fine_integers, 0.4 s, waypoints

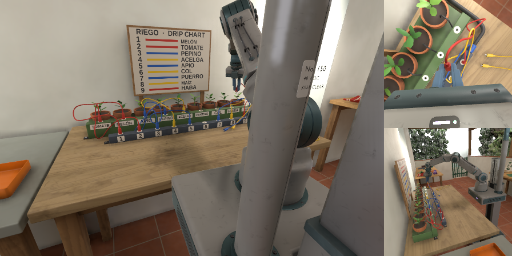R 695 -286 198, 21 -23 -95, -74 -67 0, 12. Base. Camera -228 299 367, 88 -30 -36, -32 -95 1
69469,-28642,19792,27252,-12037,4418,1233,0,0,0

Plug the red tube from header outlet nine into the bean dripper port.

73256,-28752,12924,26361,-8270,9839,0,-5,4,0
